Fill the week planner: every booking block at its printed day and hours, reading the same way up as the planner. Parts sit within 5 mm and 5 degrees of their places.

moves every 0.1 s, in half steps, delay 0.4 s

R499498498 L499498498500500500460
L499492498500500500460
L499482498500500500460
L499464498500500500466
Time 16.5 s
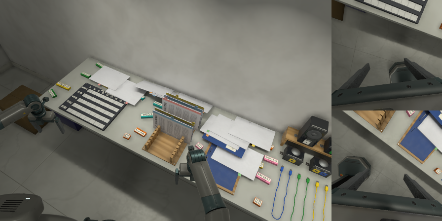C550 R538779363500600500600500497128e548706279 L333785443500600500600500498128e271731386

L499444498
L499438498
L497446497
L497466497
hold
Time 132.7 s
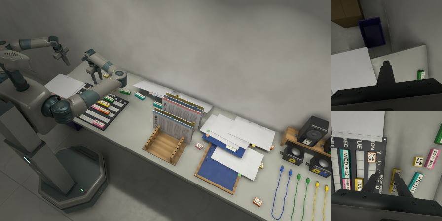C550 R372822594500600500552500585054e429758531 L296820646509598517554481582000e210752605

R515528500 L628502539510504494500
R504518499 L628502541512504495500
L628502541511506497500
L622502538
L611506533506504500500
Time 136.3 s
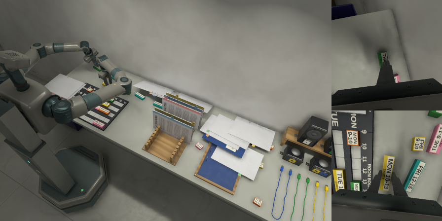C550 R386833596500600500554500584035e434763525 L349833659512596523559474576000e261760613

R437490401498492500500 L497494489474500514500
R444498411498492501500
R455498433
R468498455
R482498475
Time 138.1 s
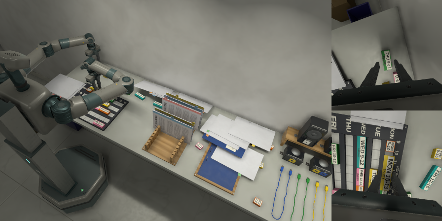C550 R370823571500600500548500588035e438760522 L348829657500600500561500579053e276757611

R499500498 L499500498
R496506499 L500508498
R491514502 L500518498
R486528507500498500500 L500534498
R481538510e484520513 L500546498
R482536508e484518513 L500546498
R486526507 L500534498
R491514502 L499518496
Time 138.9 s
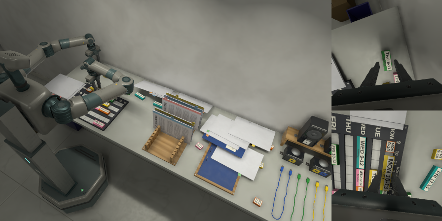C550 R369824571500600500548500588035e437762523 L348831657500600500561500579053e276759611

L499506496
hold
hold
L500498498500502500460
L500498498500500500460
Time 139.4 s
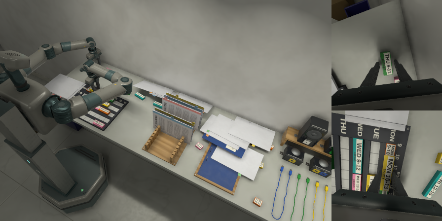C550 R366831573500600500547500588035e435765524 L348839657500600500561500579053e277762610

L499498498500500500465
L499498498
hold
hold
hold
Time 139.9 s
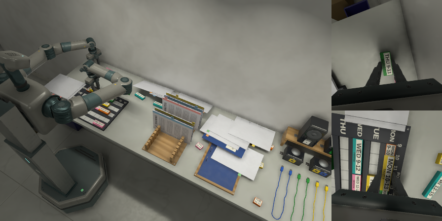C550 R366831573500600500547500588035e435765524 L348839657500600500561500579035e277762610

hold
L499492498
L499484498
L499464496
L499442496
L492426483
L480422466500498500500
L464434441
L447458416500496500500
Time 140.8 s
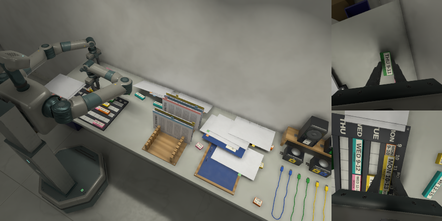C550 R366831573500600500547500588035e435765524 L348836657500600500561500579035e276760611

L436478397498494500500e406494511
L430492387498492501500e401496506
L427498382e409504501
R500500498 L428500380498494501500e414504498
L430500381496494501500e423510495
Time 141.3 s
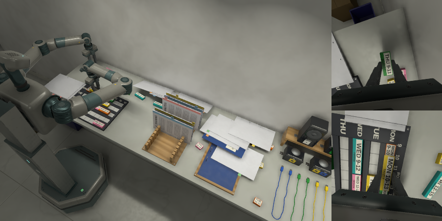C550 R366831573500600500547500588035e435765524 L342823647500600502560498580035e260754614

L429500383498492501500e425506493
L429498383498492501500
L427500382498492501500
L429500383498494501500
L430500381498494501500
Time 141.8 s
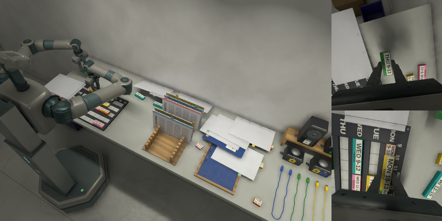C550 R366831573500600500547500588035e435765524 L327823622500600501556499583035e241755613

L431500381498494501500
L431498383498494501500
L435498392498494501500e465502491
L442498405498494501500
L455500425
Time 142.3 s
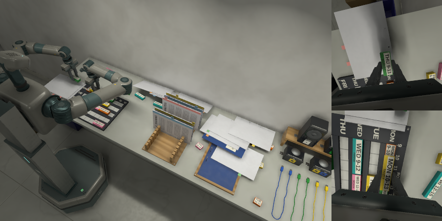C550 R366831573500600500547500588035e435765524 L313823598500600501552499586035e228756610

L470500447
L482500466498498500500
hold
hold
hold
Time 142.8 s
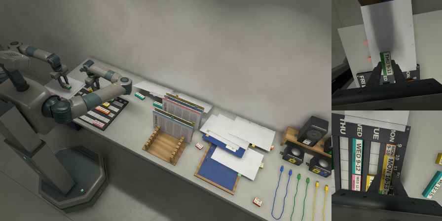C550 R366831573500600500547500588035e435765524 L301823578500600501548499588035e222757609

hold
hold
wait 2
L503498497
hold
hold
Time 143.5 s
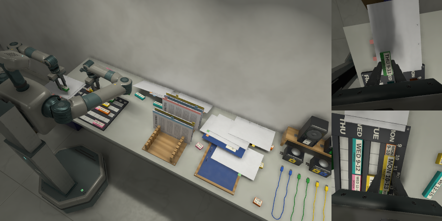C550 R366831573500600500547500588035e435765524 L299823575500600500548500588035e221757608

hold
L500498498
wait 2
R500500498503500505500
R500502498506500508500
R503506497506500508500
R503508497
R506506493
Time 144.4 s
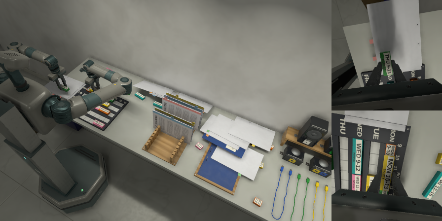C550 R366831573499600500547500588035e435765524 L299823575500600500548500588035e222757609

R511504490
R511502490498500500500
R508504494497500497500
R503506497497500495500
R500508498498500493500
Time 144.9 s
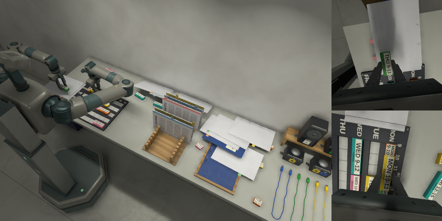C550 R366833573496600503547500588035e437767521 L299823575500600500548500588035e222757609

R498510500
R498512500499500496500
R498514500
R496514499
R496508499
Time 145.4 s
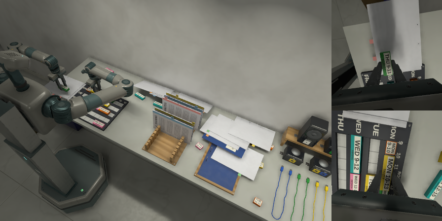C550 R367834572499600501547500588035e437767522 L299823575500600500548500588035e222757609

hold
hold
hold
R500498498498500500519
hold
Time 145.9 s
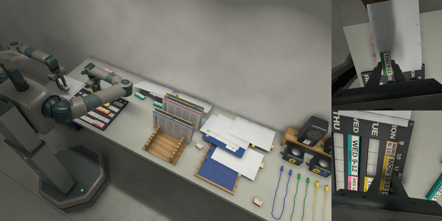C550 R367837573500600501547500588035e435768523 L299823575500600500548500588035e222757609

hold
R500496498
R500488498
R500474498 L501498496
R503452497500502500500 L506498491
R512432495502508500500 L515498483
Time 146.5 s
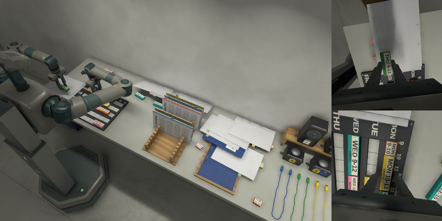C550 R367837573500600500547500588054e435768523 L299823575500600500548500588035e222757609

R538424489507528498500 L529498468
R569430483512550495460 L544498449
R600448472516572496460 L561498431
R620462467519584497460 L573498416e643512516
R631472464521592499484 L582498407e663508509
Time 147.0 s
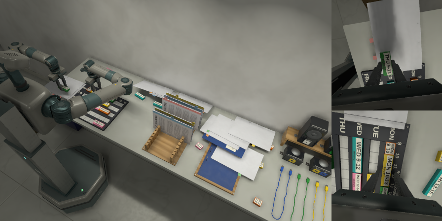C550 R369827573500600501552499585054e437763522 L301823573500600500548500588035e226758610

R633474464520596501500e569490386 L585498402e670514498
R633476464522596504500e561492382 L583500404500500500500e666516489
R633474466523596506500e557494376 L578504406
R631476465527594509500e546498376 L565516424
R631474465528594511500 L548528442
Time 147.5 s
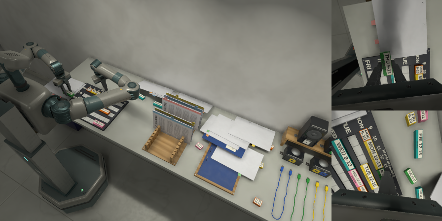C550 R393818567506599513591489540000e452759502 L317823556500600500548500588035e255760613

R631474465528594511500 L527532466
R631474465529594514500 L510532484
R631474465531592516500 L501526496
R631474465532590519500 L498520500
R633474466534590521500
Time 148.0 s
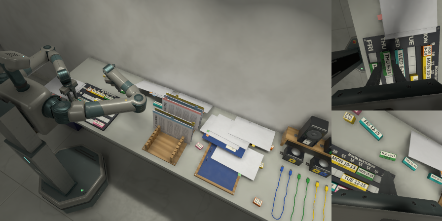C550 R419814561511596524597494476000e462758481 L330826542499600500548500588035e279764609

R633474466535590524500e502490387
R631478465537588526500e497488392
R631480465538586528500e493488399
R631484465540586531500e490488409
R631490465540584531500 L498500500
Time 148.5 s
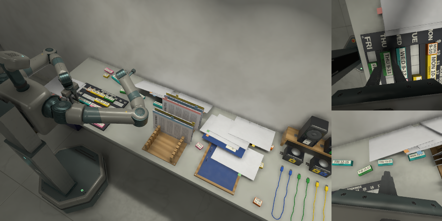C550 R451808553519591536553522418000e466757449 L331831541500600500548500588035e281769608

R624504466540578531500
R611520469538570530500
R582552478529550522500
R551578486517532515500
R522590493509516506500
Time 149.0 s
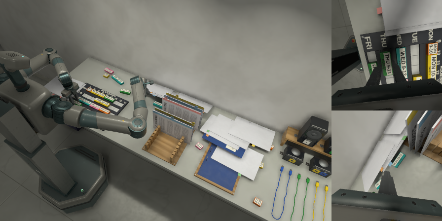C550 R479807546525584547489551415000e464755429 L331831541500600500548500588035e280769608

R507584498
R499564498
R497542497500500500500
R497520497
hold
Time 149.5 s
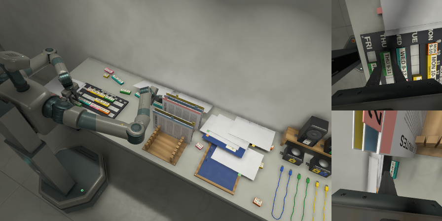C550 R491822544528581552463559428000e463758424 L331831541500600500548500588035e280769608

R498500500
hold
hold
hold
L496498499
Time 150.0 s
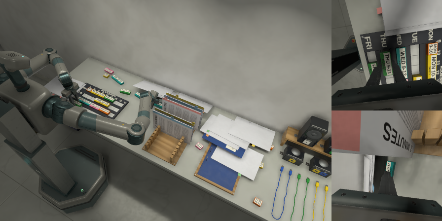C550 R491828543527581552463559428000e463759425 L331831541500600500548500588035e281769608

R496496501 L494498500
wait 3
R498496500
hold
hold
L498502500
L498508501500498500500
L498514501
L498518500
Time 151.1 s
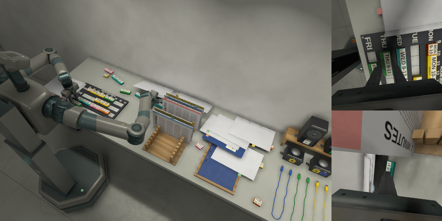C550 R491828544527581552463559428000e463759425 L331831541500600500548500588035e280769608

L498520500
L498520500
L496518499
L496512501
L496506501
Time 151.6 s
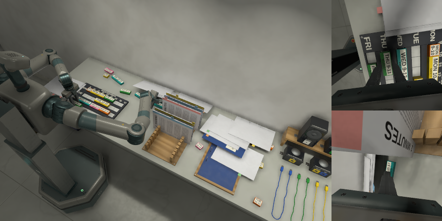C550 R491827544527581552463559428000e463759425 L331834541500600500547500588035e279771608

hold
hold
hold
R499502504505500495500 L498498500500500500519
R502508509508500494500
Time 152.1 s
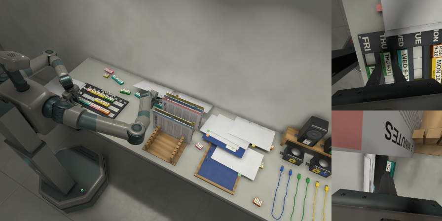C550 R491827544527581552463559428000e463759425 L330837541500600500547500588035e278773608

R504522516508500494500
R509532523
R509534523 L498490500
R507530520 L498478500
R505520514e503506519 L498456500
R500514506e502504515 L501438504
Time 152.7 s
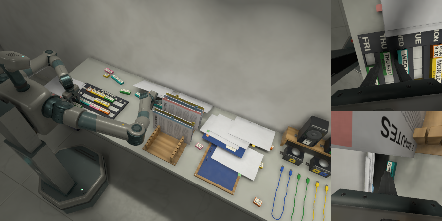C550 R492830545530578555464562430000e463761426 L330837541500600500547500588054e278773608

R496504499 L510432525
R490502489 L522438549500500500492
R484502475 L536458577
R478502463 L547478599
R473502452 L552492612
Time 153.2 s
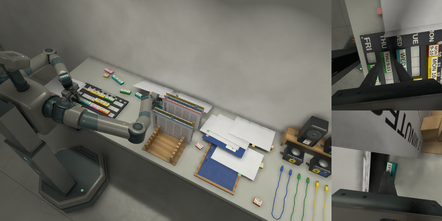C550 R494835549530578555465563431000e463763429 L331829542500600500547500588054e279766609

R470502447 L554498617
R468502446 L556498620e478482507
R472502449 L556498620
R477502459 L556498620
R483502471 L556500620
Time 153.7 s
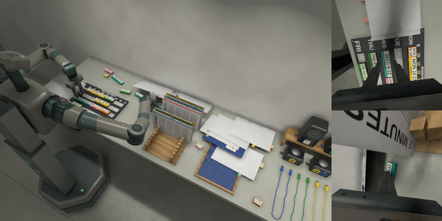C550 R491835544530577556465563431000e463761424 L338823558499600500547501588046e273761611

R488496482 L558500620502498499500
R492488492496498501500 L558500620
R497482497493498504500 L558500618
R499476498488500505500 L556498618
R499476498486500507500 L556498618
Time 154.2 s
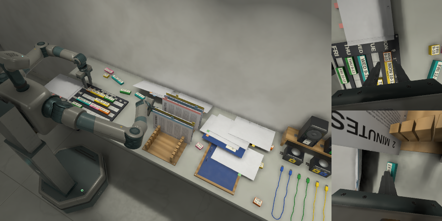C550 R486835534530577556465563431000e461757416 L351823586499600499547501588046e271757612

R497478497481500510500 L554500617
R496478499478500513500 L554502613
R494480499474500514540 L550506604
R495482497469500517540 L539514582
R495484497466500518540 L527526556
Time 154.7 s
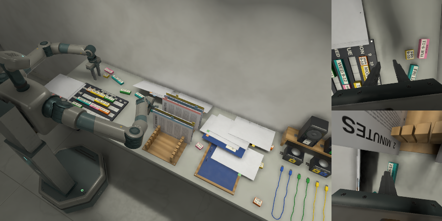C550 R485833534528581551463558427000e461756417 L362823610499600499546501589046e278756611

R495490497463500522514 L513530530
R495494497462500521500 L505530512
R495498497459500523500
R495498497460500521500 L498508500
R495498497466500518500e507506586
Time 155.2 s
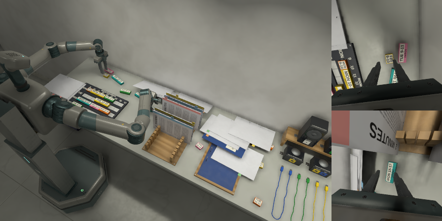C550 R485829533518592534458539418052e463758426 L372825630499600499546501589046e290756607

R495498495476500512500
R495496495486500507500
hold
hold
hold
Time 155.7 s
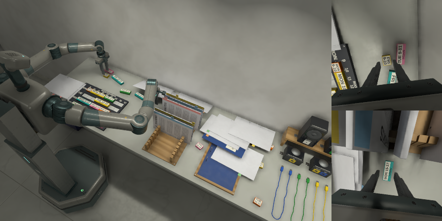C550 R485829533503600506455507411054e466761445 L373829632499600500546500589046e291758607

R500506500 L494508500500498500508
R500518502 L491518502
R500534502 L489536501
R498546501 L489546501
R498544500 L492546500
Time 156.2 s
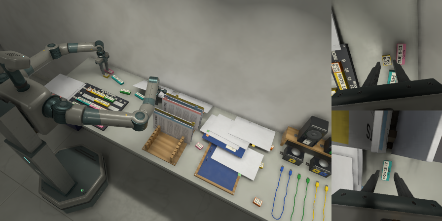C550 R484829532500600500454500411054e466761449 L373829632499600500546500589046e291758607

R498536500 L496536501500498498500
hold
R496508499 L496508499
hold
hold
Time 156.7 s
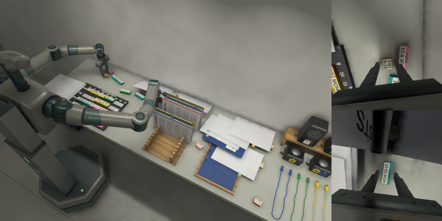C550 R485838533500600500454500411054e465764449 L371838632499600500545500589054e290763606

hold
R498496500500502500460 L498498500500500500460
R498496500500502500460 L498498500500500500460
R498496500500500500460 L499498498500500500464
R498496500500500498490
R498496500500500498490
